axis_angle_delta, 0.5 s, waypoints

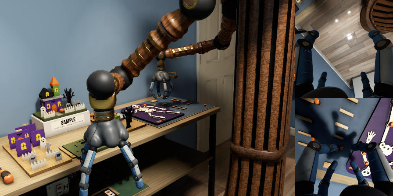R 611 -417 87, 0 0 -100, 64 76 0, 70, tips 0 -45 179, 44 0 179, 0 44 179, -44 0 179. L 217 618 127, 0 0 -100, 0 -100 0, 195, tips 0 110 179, 110 0 179, 0 -110 179, -110 0 179. Base. Camera -286 1164 559, 52 -81 -26, -85 -53 -4

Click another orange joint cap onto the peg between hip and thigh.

right position: 0.6 -2.6 0.4; rotation: 0.08 -0.44 -0.90 0.1; gripper: 7.0; thumb: 0.0 0.0 0.0; index: 0.0 0.0 0.0; middle: 0.0 0.0 0.0; ring: 0.0 0.0 0.0
left position: 0.0 0.0 0.0; rotation: -0.96 -0.03 0.26 0.1
base: 0.0 -0.1 0.0
